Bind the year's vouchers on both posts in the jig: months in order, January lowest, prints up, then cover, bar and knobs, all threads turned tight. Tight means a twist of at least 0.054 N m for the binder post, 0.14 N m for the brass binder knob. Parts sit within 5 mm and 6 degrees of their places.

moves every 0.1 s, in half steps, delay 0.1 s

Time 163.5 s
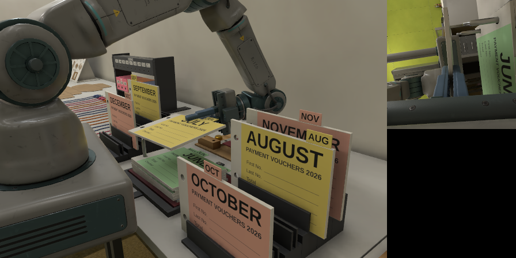C518 R493555435405513471513599500006e502478425

hold
hold
hold
hold
R498502500
R498504498
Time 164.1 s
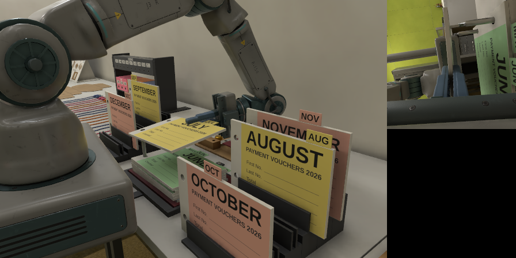C518 R493556435405512471513599500006e503479425

R498510500
R498516500502502500500
R500522500
R500528498502500502500
R500536500504500503500
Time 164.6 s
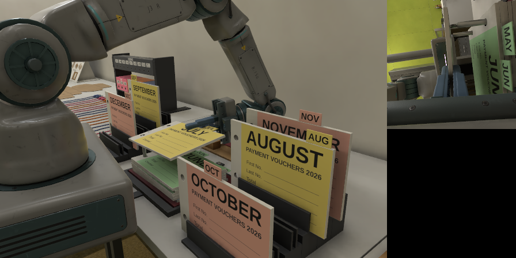C518 R493561435405512472513599501006e504482426

R500542500504500501500
R500542498504500501500
R500536498504500501500
R500524500
R500514500502500500510
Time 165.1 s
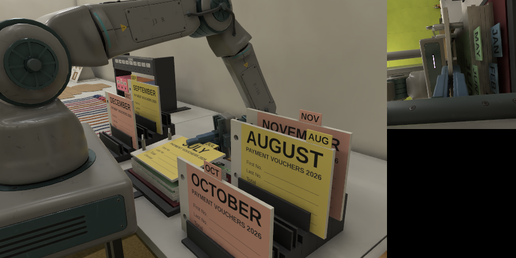C518 R493571435405512472512599505006e506491426

R500506500502500500509
R500502500500500500500
hold
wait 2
R508496501
R518494504500500498507
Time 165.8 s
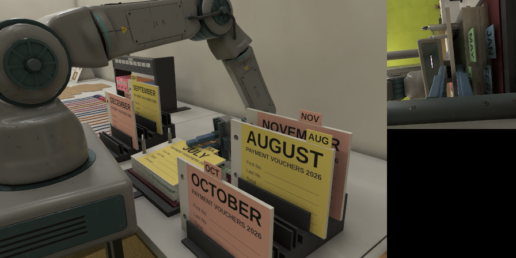C518 R493572435405512472511599505015e506492426

R527482508505500497500
R531466510509500491500
R525444507516502484500
R518430502521504477500
R509426491524504473500
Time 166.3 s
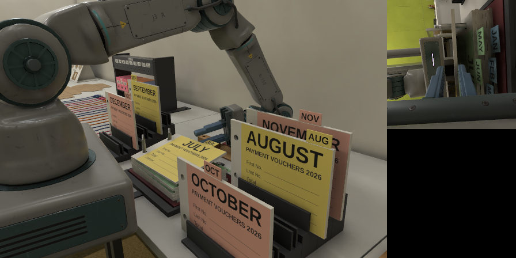C518 R499565437406521473518598512022e506485424

R503430480526504473503
R500434472526504473500
R500436468526504473500
R502436470526504473500
R502434470526504473500
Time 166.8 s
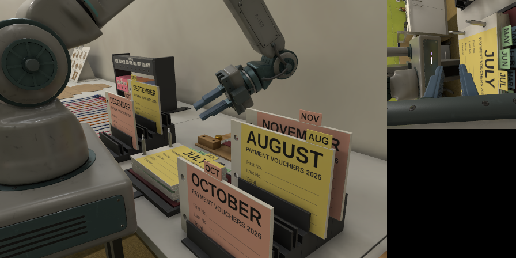C518 R500546432414549486543584533025e497453413

R502434470526504473500
R502436468526504473500
R512446457526504473500
R524460443524504475500
R536476426524504475500
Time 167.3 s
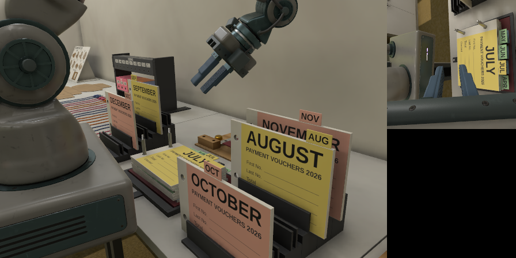C518 R501530423429571504563560549025e482430395

R544490413523502477500
R549496406521502477500
R551496406521504477500
R551496406521504477500
R549498406521504477500
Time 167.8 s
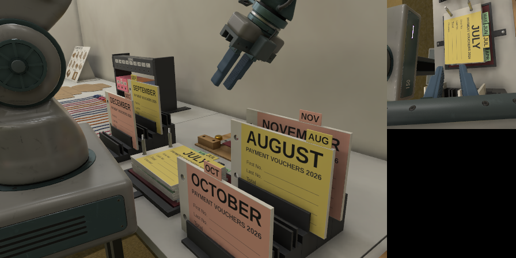C518 R513526400447582523575533557025e477422379

R548506414519504478500
R543518425519502480500
R536538444514502484500
R527550463512502487500
R517544480507502491500
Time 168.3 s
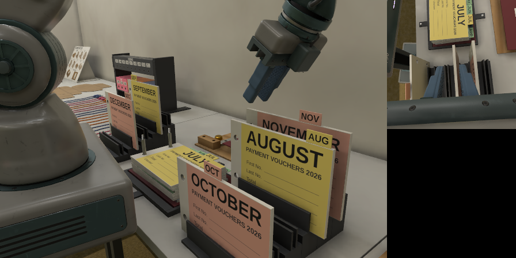C518 R525530378464584540581507558025e481423369

R510530489505500493500
R505514495503500496500
hold
hold
hold
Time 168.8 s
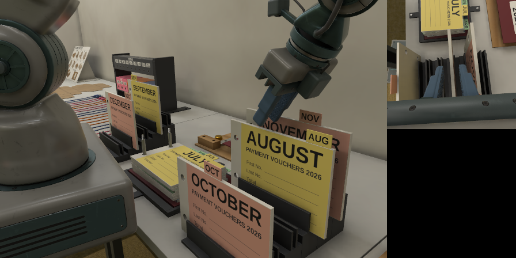C518 R528537375468584544582500558025e487426367

R500504500
R500510500
R500520500
R500528500
R500532500
R500532500
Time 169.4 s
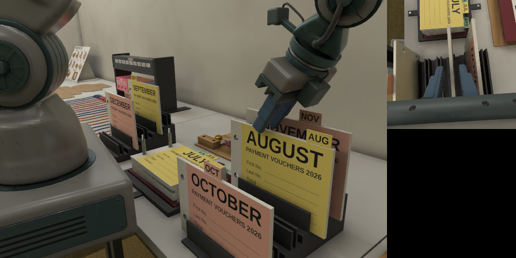C518 R528541375468584544581501558025e489428367

R500524500
R500514500
hold
hold
R500500500500500500475
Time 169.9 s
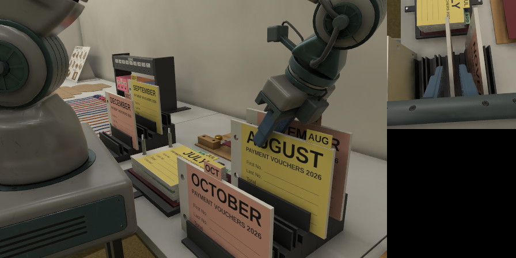C518 R528546375468584544582501558025e493430367

hold
hold
hold
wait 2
R500490500
R500476500
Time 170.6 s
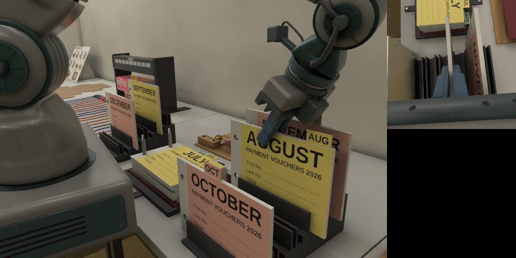C518 R528546375468584544582501558006e493430367

R498456502
R495438505
R490422517498500502500
R482414528
R474410539497500504500
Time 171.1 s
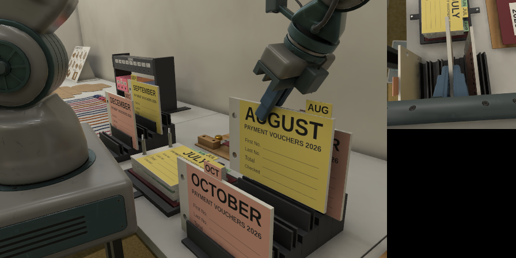C518 R527533377468584543582501558006e483424367

R470410544497500506500
R469416548497500506500
R469426550495500509500
R468450554490502515500
R470478560485502520500
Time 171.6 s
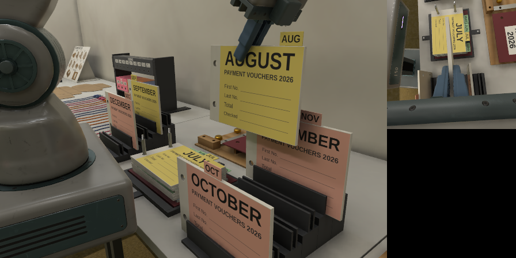C518 R519510389464584540582508557006e465416368

R469498564480500526500
R467506566478500529500
R465510566478502529500
R465508566480502530500
R467508566480502530500
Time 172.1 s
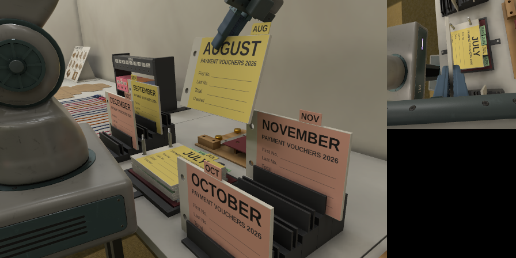C518 R510509406445579525577537552006e468418375

R469508566478502529500
R467514562478500529500
R470522556478500529500
R476538545478502529500
R481554534478502529500
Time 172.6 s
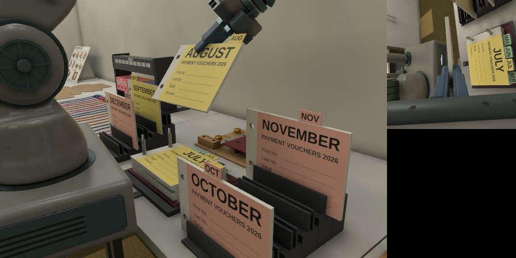C518 R501512423425565511563566540006e478425388

R482564528480502530500
R482568526478502529500
R485570522478502529500
R487568522478502529500
R487568524478502529500
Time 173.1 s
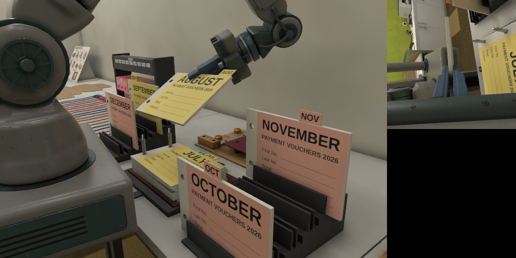C518 R496529431410543500542588523006e493442403

R485570524478502527500
R487566518480502526500
R492562513483500522500
R495556507488500516500
R497548504490500513500
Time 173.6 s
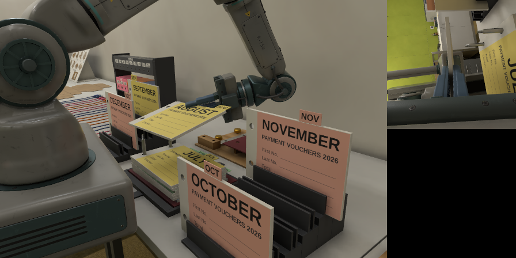C518 R493548436402519495519598504006e505466415

R498534500493502507500
R500520500497502504500
R500508500500500502500
hold
hold
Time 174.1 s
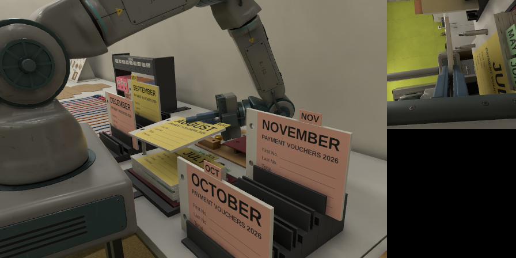C518 R493556437401512495512599500006e508476417

hold
R500500498
R500500498498500502500
hold
R500500498
hold
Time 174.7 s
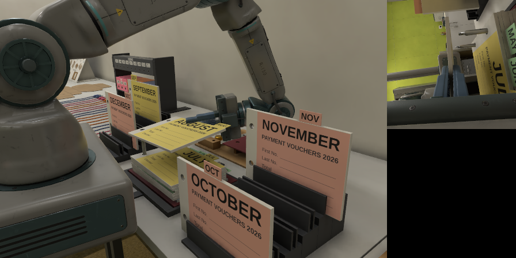C518 R493556437401512495512599499006e508476417

hold
R500500500500500500500
hold
R498502500
R498506500498500498500
R498514500
R500520500498500500500
R500530500
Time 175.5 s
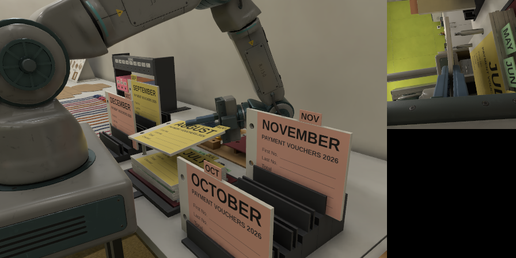C518 R492559437401513495513599498006e508476418

R500538500502500500500
R500542500506500501500
R500542498506500501500
R500530498
R500516500502500500511
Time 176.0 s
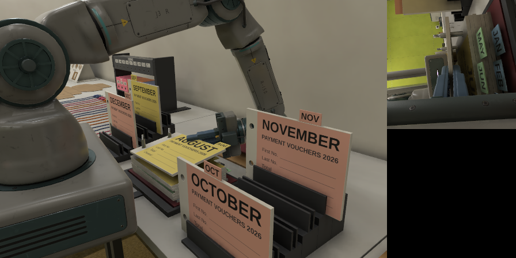C518 R492569437401513495513599502006e511485419

R500506500
R500502500
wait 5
R500498500
hold
hold
hold
R508500501
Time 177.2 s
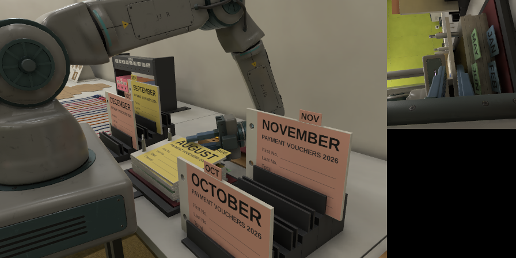C518 R492570437401513495513599502017e511487419

R516496502500502500503
R524482503505502497500
R528464504510500489504
R519444507515498480500
R507430511518498474500
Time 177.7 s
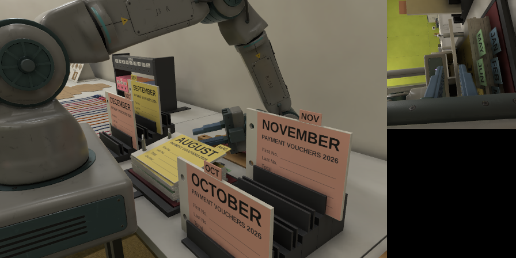C518 R498565438402518496518598507024e512484417

R493424519520498470500
R483428524522500471500
R474430525522500471500
R472432524522498469500
R474432527522498469500
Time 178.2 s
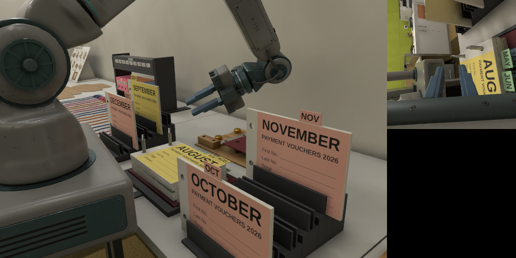C518 R494546443411545502544586526024e499456412

R474432529522498471500
R474430529522498471500
R474432531522500471500
R466444540522500473500
R461458551522498473500
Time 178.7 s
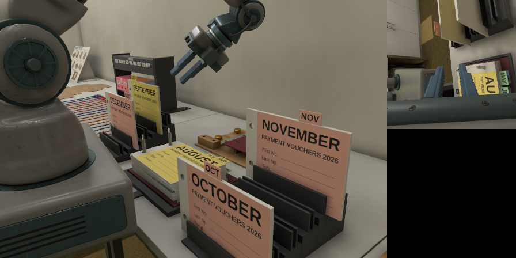C518 R486527451427567513565563543024e480433403

R450476568520498472500
R441488581520500472500
R438496586520500474500
R438496586520500474500
R438496586520500474500
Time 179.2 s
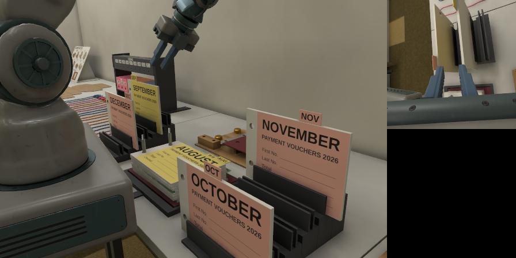C518 R472523471445579526577536553024e465424399

R438498586520500474500
R445506579519500476500
R454518568517500478500
R466538554515500482500
R478550539512500486500
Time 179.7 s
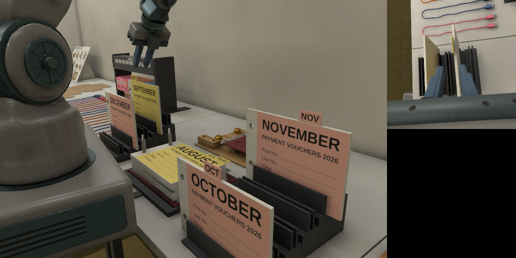C518 R457525492463584540581509557024e456423402

R489544523508500489500
R492528511505500493500
R495514503
hold
hold
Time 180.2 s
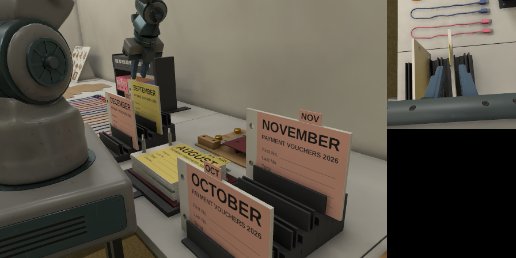C518 R454534497469584544582500558024e456426407

hold
R500504500
R500510500
R502520500
R502528500
R502532500
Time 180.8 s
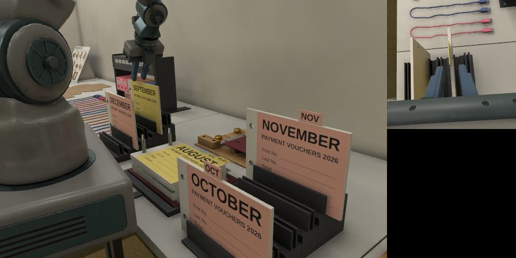C518 R454536497469584544582500558024e457427409

R500530500
R500524500
R500516500
hold
hold
